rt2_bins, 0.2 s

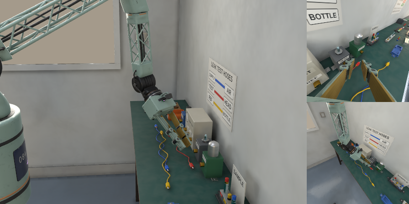R 762 173 97, 47 -58 -66, -77 -64 1, 31. Base. Camera 506 -1045 708, 9 94 -32, 100 -10 1

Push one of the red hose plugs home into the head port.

0 136 118 120 127 128 113 211 128 128 128
